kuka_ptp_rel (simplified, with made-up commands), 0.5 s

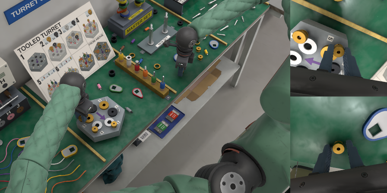R joints 104 48 -112 129 -90 75 -134, 586 -153 19, 0 0 -100, 55 -84 0, 32. L joints 115 65 -118 121 96 -81 159, 644 351 82, 0 0 -100, 96 28 0, 21. Torso joints 450. Base. Camera -23 643 1198, 42 -40 -82, -67 -74 2

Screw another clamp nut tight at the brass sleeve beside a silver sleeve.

R: PTP_REL {A1 0.17, A2 0.03, A3 0.12, A4 0.00, A5 0.26, A6 0.13, A7 -0.07}
L: PTP_REL {A1 -0.17, A2 0.06, A3 0.47, A4 -0.13, A5 0.32, A6 -0.31, A7 -59.12}
L: GRIP(0.0)
SET_torso({t1 -2.6})
